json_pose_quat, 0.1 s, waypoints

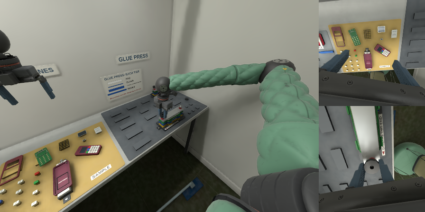R 617 -253 104, 0 0 -100, -93 -37 0, 34. L 677 299 322, 0 0 -100, 0 -100 0, 110. Base. Camera 143 -33 551, 75 -31 -59, -38 -92 0
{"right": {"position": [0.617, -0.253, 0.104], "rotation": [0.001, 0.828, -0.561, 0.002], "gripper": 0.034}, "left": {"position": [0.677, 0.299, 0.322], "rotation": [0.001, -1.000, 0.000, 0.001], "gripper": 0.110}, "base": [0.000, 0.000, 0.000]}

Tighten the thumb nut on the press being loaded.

{"right": {"position": [0.617, -0.252, 0.105], "rotation": [0.001, 0.826, -0.564, 0.001], "gripper": 0.048}}
